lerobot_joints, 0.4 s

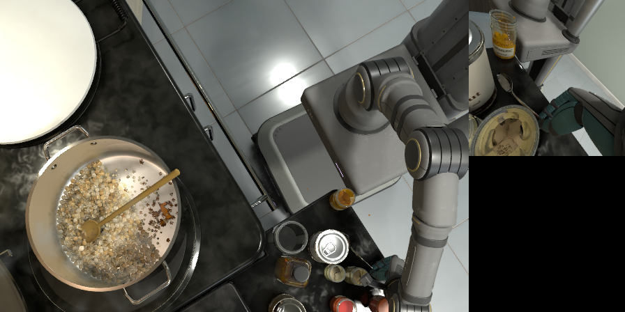R joints -74 38 -10 89 13 75 -138, 220 358 15, 35 -6 -93, -88 -36 -31, 0, tips 13 34 104, 17 46 106, 4 44 106. Torso joints 529. Camera 493 174 1209, -8 -17 -98, -90 44 0
{"j1.pos": -74.0, "j2.pos": 38.3, "j3.pos": -10.3, "j4.pos": 88.6, "j5.pos": 13.4, "j6.pos": 74.6, "j7.pos": -138.1, "grip.pos": 0, "thumb_x.pos": 12.7, "thumb_y.pos": 33.7, "thumb_z.pos": 104.1, "index_x.pos": 16.5, "index_y.pos": 46.0, "index_z.pos": 105.7, "middle_x.pos": 3.6, "middle_y.pos": 44.1, "middle_z.pos": 105.6, "t1.pos": 528.8}

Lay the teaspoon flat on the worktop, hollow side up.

{"j1.pos": -74.0, "j2.pos": 38.3, "j3.pos": -10.3, "j4.pos": 88.6, "j5.pos": 13.4, "j6.pos": 74.6, "j7.pos": -138.1, "grip.pos": 9, "thumb_x.pos": 12.1, "thumb_y.pos": 28.5, "thumb_z.pos": 103.7, "index_x.pos": 16.5, "index_y.pos": 51.9, "index_z.pos": 105.1, "middle_x.pos": 3.6, "middle_y.pos": 50.5, "middle_z.pos": 105.0, "t1.pos": 528.8}
